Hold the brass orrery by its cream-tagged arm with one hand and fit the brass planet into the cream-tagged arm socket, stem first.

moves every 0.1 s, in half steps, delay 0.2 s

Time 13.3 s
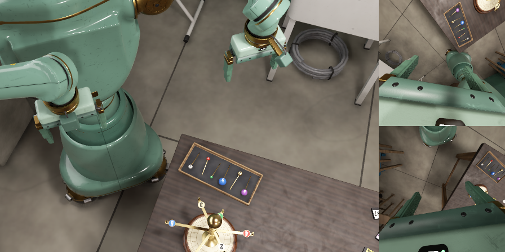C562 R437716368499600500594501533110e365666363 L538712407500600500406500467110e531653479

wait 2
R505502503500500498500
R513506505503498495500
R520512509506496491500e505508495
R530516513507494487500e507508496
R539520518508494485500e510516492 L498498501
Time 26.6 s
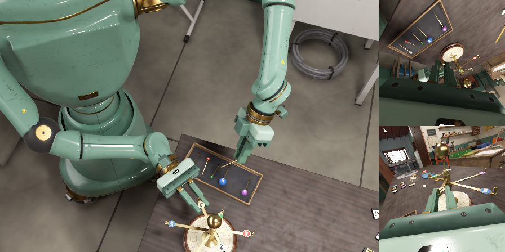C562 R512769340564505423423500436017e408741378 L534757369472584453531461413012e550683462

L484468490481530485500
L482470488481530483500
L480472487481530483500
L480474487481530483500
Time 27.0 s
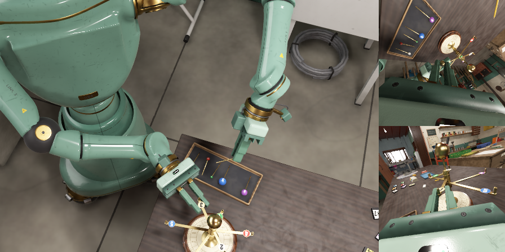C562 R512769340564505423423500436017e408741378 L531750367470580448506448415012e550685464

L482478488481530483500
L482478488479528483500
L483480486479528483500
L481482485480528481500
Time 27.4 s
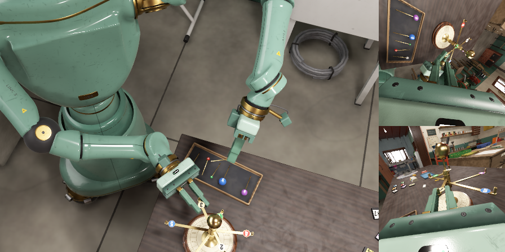C562 R512769340564505423423500436017e408741378 L527745363469577445480438424012e550685464

L481486485480528481500
L480486487480528481500
L480488487480528481500
L481490485480526479500
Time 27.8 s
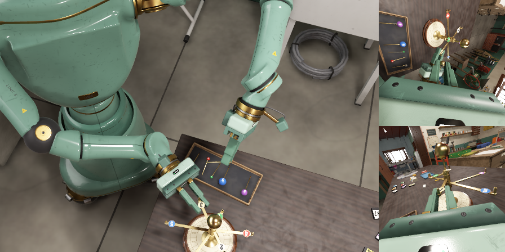C562 R512769340564505423423500436017e408741378 L524742360467573440457432440012e550686463

L481490485478526478500
L483492486478526478500
L483494486478526478500
L483496486480526479500
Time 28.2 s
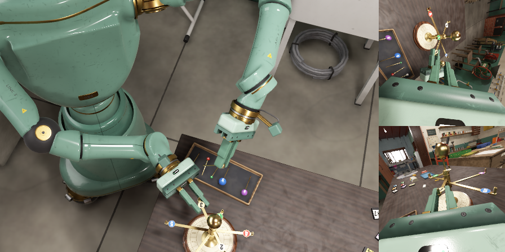C562 R512769340564505423423500436017e408741378 L520740357466569436436433461012e551687462

L482498488480524479500
L482498488478524478500
L482500488479524476500
L485500486479524476500
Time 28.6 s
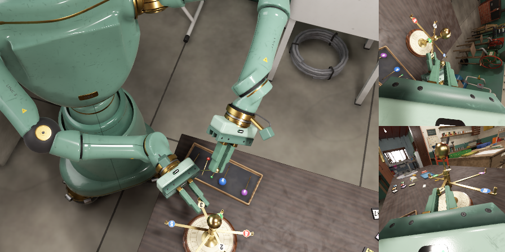C562 R512769340564505423423500436017e408741378 L517740353465565433421441484012e551689460

L485502486479524476500
L486504488479522476500
L488504489477522476500
L488504489477522476500e498498491
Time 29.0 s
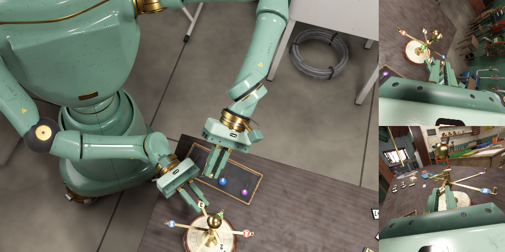C562 R512769340564505423423500436017e408741378 L514740350464561430411455507012e551690458

L488506491479522476500e497494489
L488504491479520474500
L490508491477520474500e498504489
L492508492477520474500e498504489
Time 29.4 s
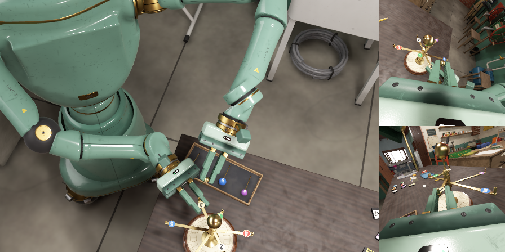C562 R512769340564505423423500436017e408741378 L511742348463557427407475527012e551691456

L491512494481518477500e500506492
L491514494486514482500e498504489
L491518494490508489500e497500487
L495520497e497500487
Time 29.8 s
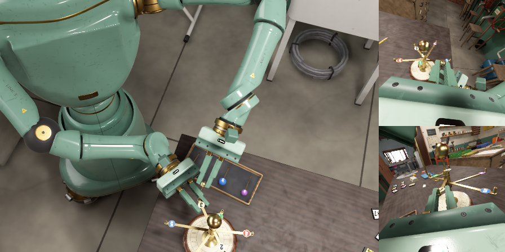C562 R512769340564505423423500436017e408741378 L510744346462553424409496542012e550692454

L496514499
hold
hold
hold
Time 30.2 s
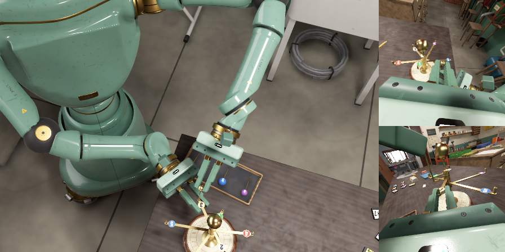C562 R512769340564505423423500436017e408741378 L509748345462551423410500544012e550692451

L498502500
L498506500500500498500
L498510500501500496500
L498512500501500496500
L498510500
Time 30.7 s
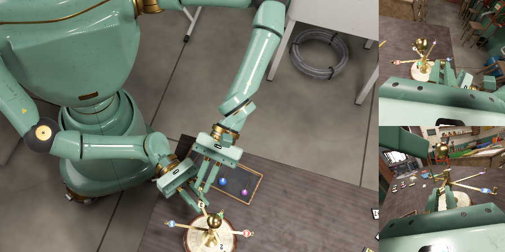C562 R512769340564505423423500436017e408741378 L509749345462552423410501544012e550691450

L498508500
hold
hold
hold
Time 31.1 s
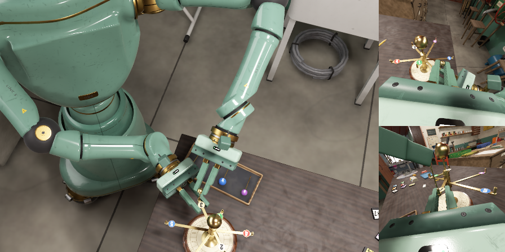C562 R512769340564505423423500436017e408741378 L508751344463553424410502544012e549690448

hold
hold
L498498501
hold
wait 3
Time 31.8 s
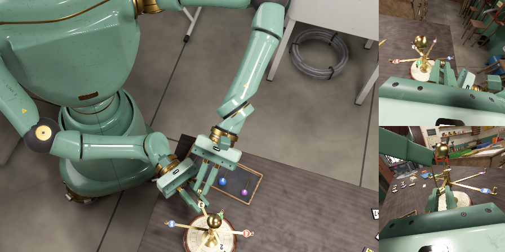C562 R512769340564505423423500436017e408741378 L508751344463553424410502545012e549690448

L497500503
L497502503
L498504501
L500504500
L500506500
hold
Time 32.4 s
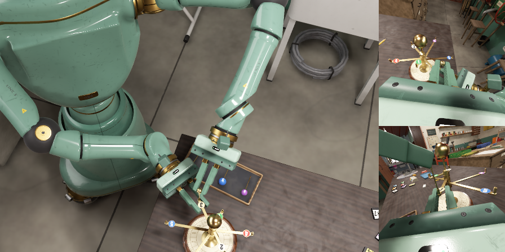C562 R512769340564505423423500436017e408741378 L508752344463553423410502544012e549690448

L500506502502500499500
hold
hold
L500502502
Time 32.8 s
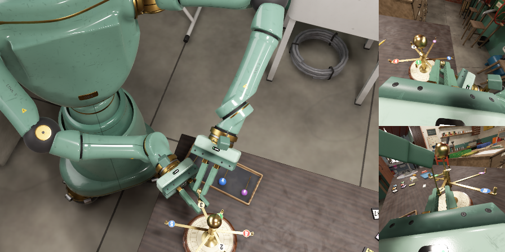C562 R512769340564505423423500436017e408741378 L508752344463552423410502545012e549690448

L500496502
hold
hold
hold
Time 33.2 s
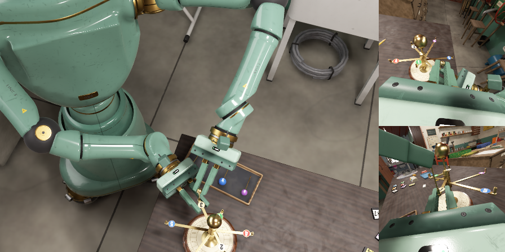C562 R512769340564505423423500436017e408741378 L508752344463553424410502545012e549690448

L500498500
hold
L500498500
hold
L500498502
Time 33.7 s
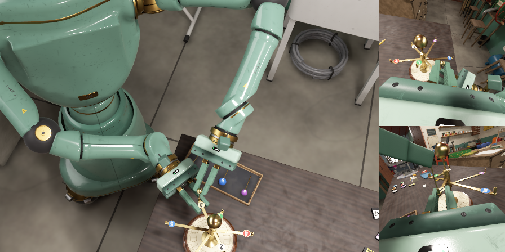C562 R512769340564505423423500436017e408741378 L508751344463553424410502545012e549690448

hold
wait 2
L498500501
L498502501
hold
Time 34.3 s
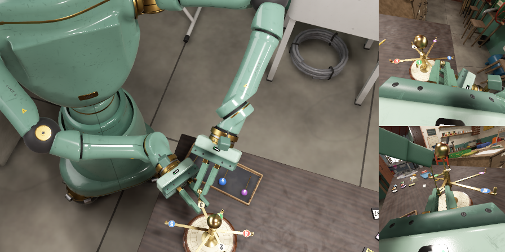C562 R512769340564505423423500436017e408741378 L508751344463553424410502545012e549690448

L500502502
hold
L500502502
L498502500
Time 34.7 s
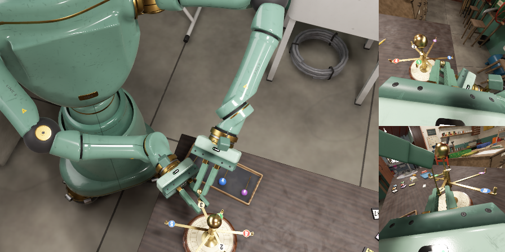C562 R512769340564505423423500436017e408741378 L508752344463553424411502545012e549690448

hold
hold
L500498502
hold
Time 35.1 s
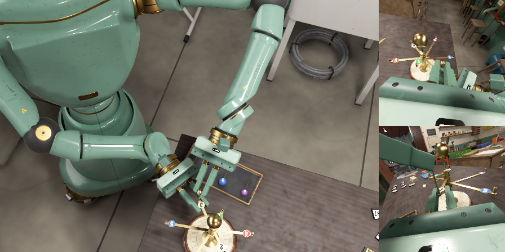C562 R512769340564505423423500436017e408741378 L508753344463553424411502545012e549690447

hold
L500500502
L500502502500498502500
L500506502
L498506501
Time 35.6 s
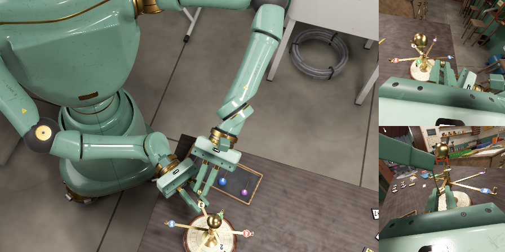C562 R512769340564505423423500436017e408741378 L508753344463553424411502545012e549691448

L498508501
L498508501
hold
hold
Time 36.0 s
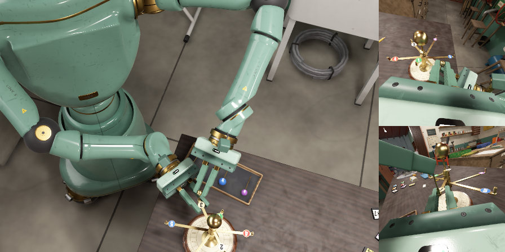C562 R512769340564505423423500436017e408741378 L508754344463553423410501544012e548690447

L500500502
R500496502498500500519 L500498502500502500522
hold
L500498502500500500500
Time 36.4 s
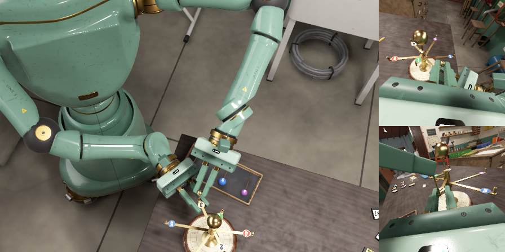C562 R512769340564505423423500436017e408741378 L508755344463552423410501544012e548691447

hold
hold
hold
hold
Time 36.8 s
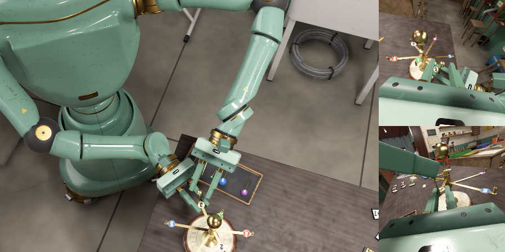C562 R512768340564505423423500436022e408741378 L508755344463553423410501544034e549692448

hold
R498500501
R492500508 L502494507
R486498517 L505486514
R474496531 L509472523
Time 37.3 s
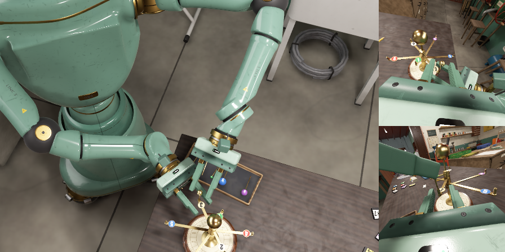C562 R512768340564505423423500436036e408741378 L508755344463553423410501544034e549692448

R465494545 L512460528
R459490552 L509448523
R456486553 L505442514
R460482546 L501444506
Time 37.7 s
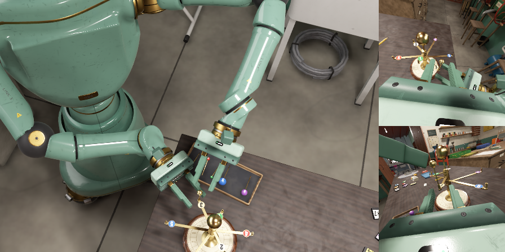C562 R507768346564505423423500436036e403744376 L510750348463552423410501544034e551692454

R468480538e479510493 L500452502
R482480524 L500464500
R491484512 L500478500
R497490503
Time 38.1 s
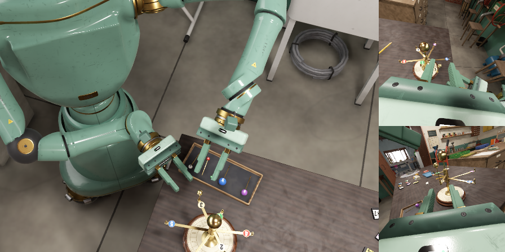C562 R498764356564505423423500436036e396748374 L511738350463552423410501544034e551690459

L498496500
R500498502
hold
hold
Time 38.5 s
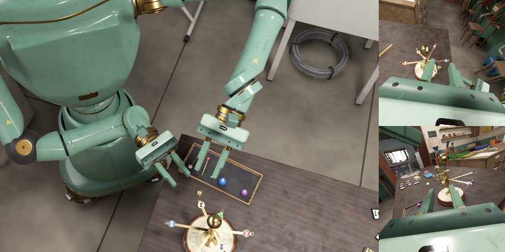C562 R497762357564505423423500436036e395748373 L511736350463552423410501544034e551689460

hold
hold
R501500502
hold
L500498502
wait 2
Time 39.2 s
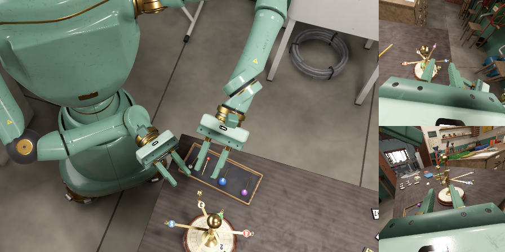C562 R498762358564504423423500436036e396748373 L511736350463552423410501544034e551689460

hold
hold
hold
hold
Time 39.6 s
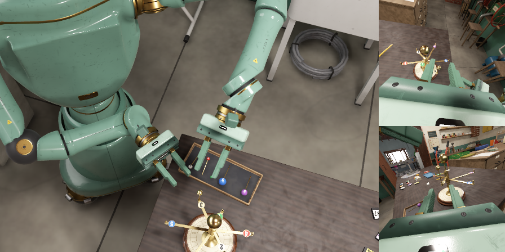C562 R498762358564505423423500436036e396748373 L511736350463552423410501544034e551689460

hold
hold
hold
hold
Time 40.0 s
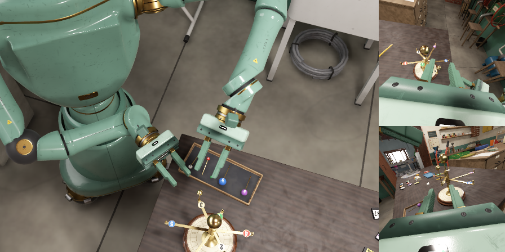C562 R498762358564505423423500436036e396748373 L511736350463552423410501544034e551689460

done
